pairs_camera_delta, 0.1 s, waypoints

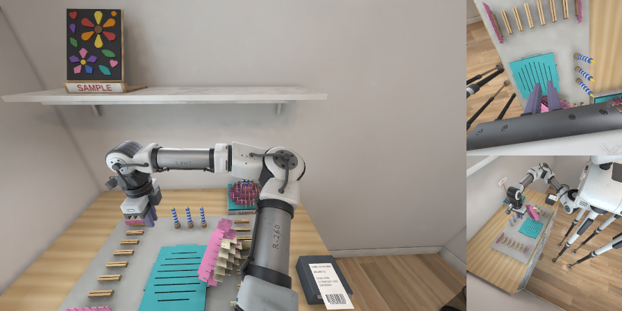R -252 200 480, 0 87 49, -4 -49 87, 13. Base. Camera 652, 0 -87 -49

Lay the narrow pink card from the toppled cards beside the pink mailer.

position x=+6 y=+4 z=+1 rotation rx=+3.8 ry=+6.0 rz=+0.3 | base forward=+0 left=+0 turn_left=+0.0
